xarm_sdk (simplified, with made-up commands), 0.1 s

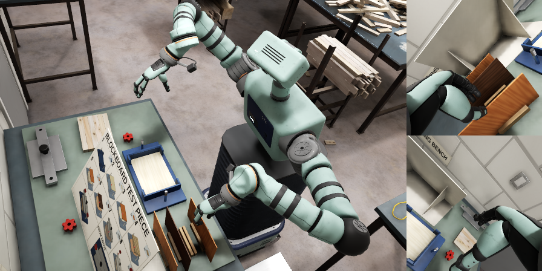R 518 -112 1155, 0 0 -100, 100 0 0, 81, tips 13 -10 103, 18 89 104, 3 90 105. L 482 278 979, 5 1 -100, -100 -5 -5, 19, tips 12 -24 104, 18 -55 106, 3 -55 105. Base. Camera 770 630 1830, -36 -57 -74, -91 40 14
right.set_servo_cartesian([517.9, -111.8, 1154.9, -179.8, 0.0, 90.0])
right.set_gripper_position(850)
right.move_thumb(12.6, -10.3, 103.3)
right.move_index(17.8, 89.0, 104.3)
right.move_middle(3.4, 89.6, 105.3)
left.set_servo_cartesian([481.6, 278.0, 979.1, -177.1, 0.2, -87.3])
left.set_gripper_position(196)
left.move_thumb(12.5, -23.7, 104.4)
left.move_index(18.1, -54.9, 105.5)
left.move_middle(3.1, -55.0, 105.2)
base.move(0.0, 0.0, 0.0)

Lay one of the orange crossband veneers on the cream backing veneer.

right.set_servo_cartesian([517.8, -111.8, 1155.0, -179.9, 0.0, 90.0])
left.set_servo_cartesian([481.4, 278.1, 974.8, -177.1, 0.2, -87.3])
left.set_gripper_position(200)
left.move_thumb(12.6, -23.1, 104.4)
left.move_index(18.1, -55.5, 104.8)
